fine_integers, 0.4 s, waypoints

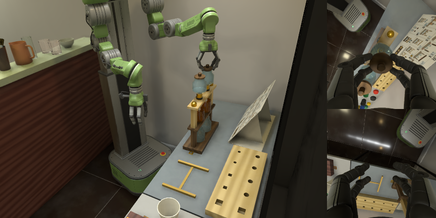R 483 -307 235, 0 0 -100, -54 84 0, 53, tips 18 -35 146, 18 35 146, -18 35 146, -18 -35 146. L 580 110 395, 0 0 -100, 68 73 0, 39, tips 19 27 146, 18 -28 147, -18 -29 147, -18 28 146. Base. Camera 1308 -903 878, -63 58 -51, 70 71 -6
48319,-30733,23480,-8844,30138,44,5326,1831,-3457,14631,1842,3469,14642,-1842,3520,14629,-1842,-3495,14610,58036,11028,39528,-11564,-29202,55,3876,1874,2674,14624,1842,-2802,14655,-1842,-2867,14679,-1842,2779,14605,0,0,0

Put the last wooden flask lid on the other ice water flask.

48322,-30729,23470,-8848,30152,52,5344,1848,-3497,14624,1842,3460,14648,-1842,3501,14631,-1842,-3514,14606,57981,10995,38804,-11570,-29200,63,2386,1851,1598,14353,1942,-1249,14219,-1742,-1238,14316,-1792,1080,14097,14,-2,1
